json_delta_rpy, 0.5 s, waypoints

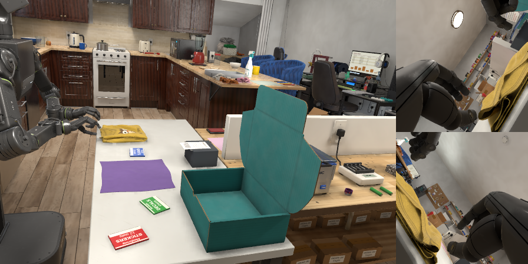R 405 -73 840, 85 0 -53, 49 36 79, 12, tips 12 22 104, 13 57 105, 6 37 62, -9 34 55, -18 33 50. L 399 74 840, 85 0 -53, -49 36 -79, 22, tips 13 -22 104, 18 -57 106, 3 -57 105, -11 -57 102, -23 -58 92. Base. Camera 452 -1446 1302, 29 90 -31, 96 -28 9

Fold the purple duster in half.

{"right": {"position": {"x": 45.1, "y": 3.0, "z": 20.8}, "rotation": {"roll": 0.6, "pitch": 16.7, "yaw": -0.5}, "thumb": {"thumb_x": 0.0, "thumb_y": -2.0, "thumb_z": 0.0}, "index": {"index_x": 0.0, "index_y": 2.0, "index_z": 0.0}, "middle": {"middle_x": -0.1, "middle_y": 0.0, "middle_z": -0.3}, "ring": {"ring_x": -0.1, "ring_y": 0.0, "ring_z": -0.5}, "little": {"little_x": 0.4, "little_y": 0.1, "little_z": 0.0}}, "left": {"position": {"x": 46.6, "y": 28.3, "z": 21.4}, "rotation": {"roll": -2.2, "pitch": 17.0, "yaw": 1.7}, "grip": 0.28, "thumb": {"thumb_x": 0.1, "thumb_y": 0.2, "thumb_z": 0.0}, "index": {"index_x": 0.0, "index_y": -0.1, "index_z": 0.0}, "middle": {"middle_x": 0.0, "middle_y": -0.1, "middle_z": 0.0}, "ring": {"ring_x": 0.0, "ring_y": -1.0, "ring_z": 0.0}, "little": {"little_x": 0.0, "little_y": -0.2, "little_z": 0.0}}, "base": {"forward": 0.2, "left": 0.0, "turn_left": 0.0}}
